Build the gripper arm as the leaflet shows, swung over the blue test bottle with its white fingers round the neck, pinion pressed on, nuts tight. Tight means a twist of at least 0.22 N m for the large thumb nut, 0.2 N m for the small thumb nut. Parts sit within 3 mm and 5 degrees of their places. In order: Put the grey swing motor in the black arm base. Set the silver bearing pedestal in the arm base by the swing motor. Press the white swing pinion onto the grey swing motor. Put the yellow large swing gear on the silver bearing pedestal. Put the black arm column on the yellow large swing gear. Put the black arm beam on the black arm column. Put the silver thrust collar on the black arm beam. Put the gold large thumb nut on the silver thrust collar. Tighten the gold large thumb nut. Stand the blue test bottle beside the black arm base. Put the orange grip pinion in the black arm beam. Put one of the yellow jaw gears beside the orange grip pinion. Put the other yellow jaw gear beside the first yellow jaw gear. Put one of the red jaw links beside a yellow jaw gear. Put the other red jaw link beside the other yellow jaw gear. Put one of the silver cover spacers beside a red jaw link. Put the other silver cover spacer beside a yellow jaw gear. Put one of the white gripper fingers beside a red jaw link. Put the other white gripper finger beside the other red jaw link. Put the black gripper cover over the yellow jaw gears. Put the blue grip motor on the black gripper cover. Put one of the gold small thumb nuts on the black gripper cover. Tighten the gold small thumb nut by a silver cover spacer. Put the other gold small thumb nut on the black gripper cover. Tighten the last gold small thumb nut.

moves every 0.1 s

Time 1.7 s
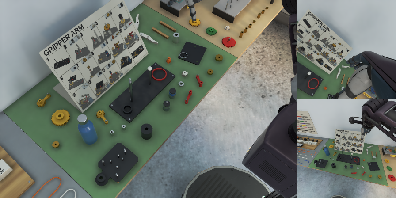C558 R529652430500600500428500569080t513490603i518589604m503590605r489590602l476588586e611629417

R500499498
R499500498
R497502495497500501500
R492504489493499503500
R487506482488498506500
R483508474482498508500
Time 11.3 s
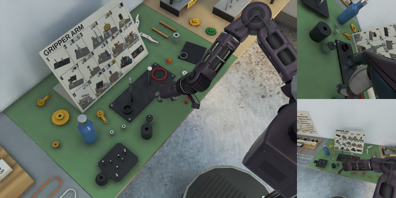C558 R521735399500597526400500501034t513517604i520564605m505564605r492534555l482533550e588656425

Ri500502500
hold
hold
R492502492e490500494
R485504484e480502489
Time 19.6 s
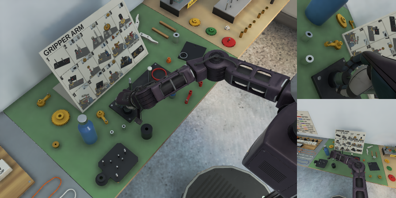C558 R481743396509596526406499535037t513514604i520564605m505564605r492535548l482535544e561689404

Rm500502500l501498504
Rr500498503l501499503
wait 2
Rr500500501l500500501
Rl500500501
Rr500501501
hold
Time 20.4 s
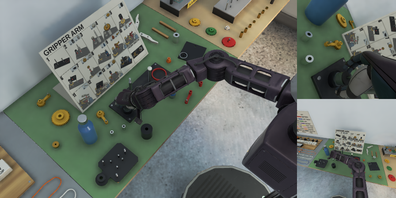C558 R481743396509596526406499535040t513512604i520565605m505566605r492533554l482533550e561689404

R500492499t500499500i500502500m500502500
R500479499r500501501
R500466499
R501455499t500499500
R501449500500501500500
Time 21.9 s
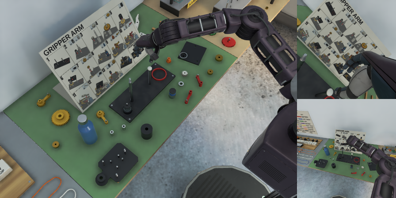C558 R501704430500600502420499560043t513511604i520567605m505568605r492534555l482533550e587660425

R529500548492513506500e534510519
R528500548492512507500
R528499547492512508500
R529500547493513508500
R529500548493513508500
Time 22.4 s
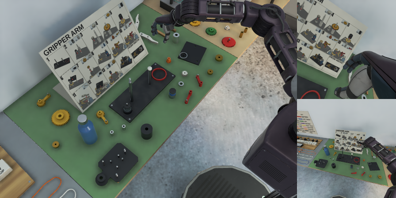C558 R516704456486598489437500577043t513511604i520567605m505568605r492534555l482533550e605666434

R529500548494512508500
R529500547495512509500
R529500547495512509500
R529500547495511508500
R527508545496510507500
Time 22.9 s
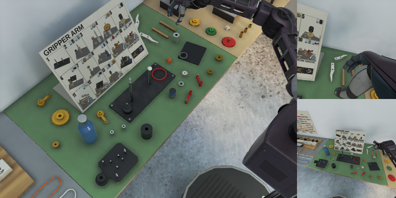C558 R531704482467593483455501589043t513511604i520567605m505568605r492534555l482533550e615672436

R524519539498509507500
R519533530498508506500
R512544517499506505500e505521501
R504546506500504503500e502519500
R501543501e500518498
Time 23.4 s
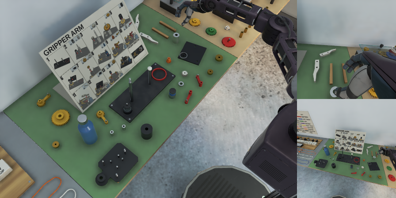C558 R539722496456589484466500594043t513511604i520567605m505568605r492534555l482533550e618682437

R500535499
R500526498500500500500
R500517498
hold
hold
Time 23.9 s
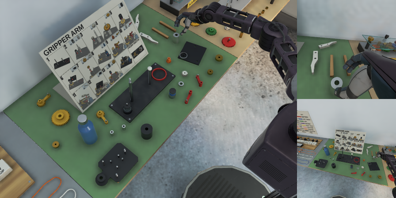C558 R539735496456588484467500594043t513511604i520567605m505568605r492534555l482533550e616688436

hold
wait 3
R500498498
hold
hold
hold
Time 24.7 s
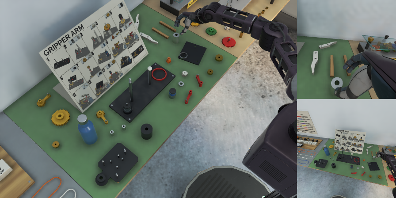C558 R539735496456588484467500594043t513511604i520567605m505568605r492534555l482533550e617688436

R496507497
R493515495
R493518496
R496517497
R498513498
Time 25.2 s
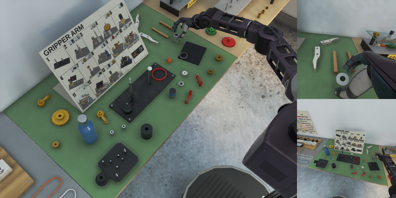C558 R537743495456588484466500594043t513511604i520567605m505568605r492534555l482533550e613691435

R499509498
R500504498
hold
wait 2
Rt500505500i500495500m500495500
hold
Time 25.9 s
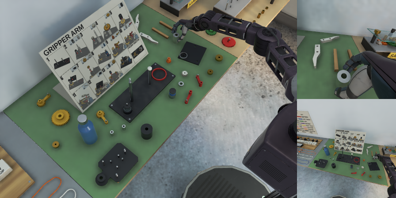C558 R536745495456588484467500594042t513512604i520566605m505567605r492534555l482533550e613693435

Rt500505500i500495500m500495500
Rt500504500i500495500m500495500
Rt500504500i500495500m500495500
Rt500504500i500495500m500495500
Rt500504500i500495500m500495500
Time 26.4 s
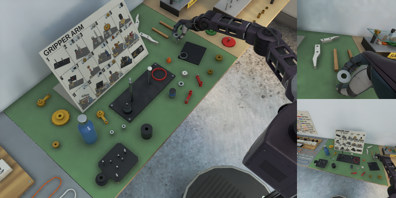C558 R536745495456588484467500594027t513519605i520558605m505559605r492534555l482533550e613693435

Rt500502500i500494500m500495500
Rt500504499i499498499m500498499
Rt501513496i499495498m500495497r499500498l500500499
Rt502522494i498492497m500492496l500500498
Ri499491497m500491496r500500497l501500498
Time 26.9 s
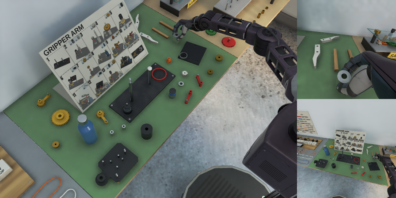C558 R536745495456588484467500594023t513520604i520556605m505557605r491534554l482533549e613693435

Ri499490497m500490496l501500498
R500492499t501520494r500500498l501501498
R500479499r500500498l500500498
R500466499r500500498l500500498
R500457498
